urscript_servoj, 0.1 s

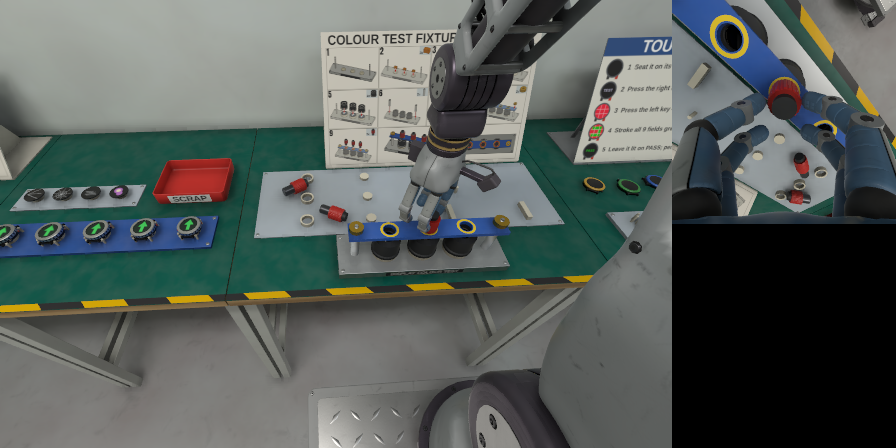R joints 0 13 134 -1 33 -137, 661 -4 120, 0 -1 -100, -73 68 0, 33, tips 18 -25 147, 18 25 147, -18 25 146, -18 -25 146. Torso joints 384. Base. Head -4 51. Camera 298 185 546, 63 -4 -78, -7 -100 0
servoj([0.0082, 0.2208, 2.3449, -0.0105, 0.5803, -2.3905])
rq_move(187)
set_thumb([0.018, -0.025, 0.147])
set_index([0.018, 0.025, 0.147])
set_middle([-0.018, 0.025, 0.146])
set_ring([-0.018, -0.025, 0.146])
set_torso([0.384])
set_base([0.000, 0.000, 0.0000])
set_head([-0.0662, 0.8873])

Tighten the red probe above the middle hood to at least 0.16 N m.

servoj([-0.0050, 0.2087, 2.3646, -0.0136, 0.5703, -2.8108])
rq_move(207)
set_thumb([0.018, -0.019, 0.146])
set_index([0.018, 0.020, 0.147])
set_middle([-0.018, 0.021, 0.146])
set_ring([-0.018, -0.020, 0.147])
set_base([0.000, 0.000, -0.0002])
